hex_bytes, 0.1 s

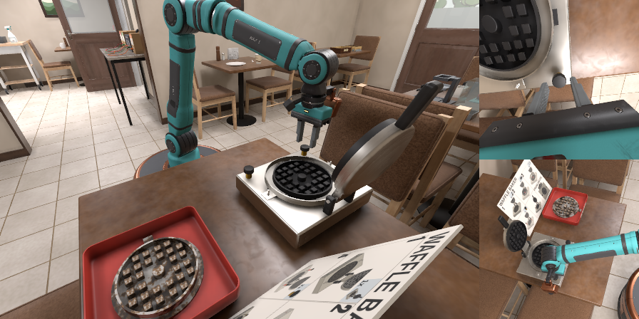R 209 337 631, 0 100 0, -62 0 79, 42. Camera 1200, -1 54 84, 100 2 0

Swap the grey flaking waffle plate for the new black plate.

7FE8038408008008009F5
